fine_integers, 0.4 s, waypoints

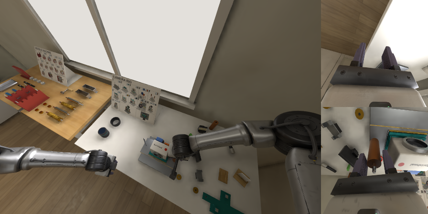R 378 -52 171, 0 0 -100, 1 100 0, 40. L 280 300 89, 0 0 -100, 100 -1 0, 44. Base. Camera 233 12 779, 59 9 -80, 16 -99 0
37763,-5190,17063,190,31412,-74,4003,28017,29954,8906,22290,22084,-11,4438,0,0,0

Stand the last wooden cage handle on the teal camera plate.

37838,-5184,28967,188,31422,-74,4003,28021,29922,8905,22288,22083,-10,4438,-8,6,-1
